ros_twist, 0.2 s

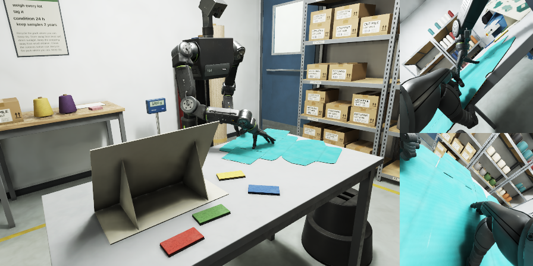R 454 -14 799, 3 4 -100, 22 98 4, 81, tips -15 -22 89, 21 109 93, -3 116 96, -14 110 92, -33 105 70. L 277 37 805, 50 -12 -86, -84 20 -51, 27, tips 13 -12 91, 13 -67 91, 5 -36 62, -8 -34 56, -18 -33 50. Base. Camera 1294 -1045 1281, -76 58 -29, 61 79 -5

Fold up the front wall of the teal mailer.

right_twist: {linear: {x: 0.002, y: 0.001, z: -0.001}, angular: {x: 0.00, y: 0.00, z: 0.00}}
right_gripper: {position: 0.081}
right_thumb: {thumb_x: 0.000, thumb_y: 0.000, thumb_z: 0.000}
right_index: {index_x: 0.000, index_y: 0.000, index_z: 0.000}
right_middle: {middle_x: 0.000, middle_y: 0.000, middle_z: 0.000}
right_ring: {ring_x: 0.000, ring_y: 0.000, ring_z: 0.000}
right_little: {little_x: 0.000, little_y: 0.000, little_z: 0.000}
left_twist: {linear: {x: 0.053, y: 0.014, z: 0.065}, angular: {x: 0.02, y: 0.01, z: -0.03}}
left_gripper: {position: 0.027}
left_thumb: {thumb_x: 0.000, thumb_y: 0.000, thumb_z: 0.000}
left_index: {index_x: 0.000, index_y: 0.000, index_z: 0.000}
left_middle: {middle_x: 0.000, middle_y: 0.000, middle_z: 0.000}
left_ring: {ring_x: 0.000, ring_y: 0.000, ring_z: 0.000}
left_little: {little_x: 0.000, little_y: 0.000, little_z: 0.000}
cmd_vel: {linear: {x: 0.000, y: 0.000}, angular: {z: 0.00}}
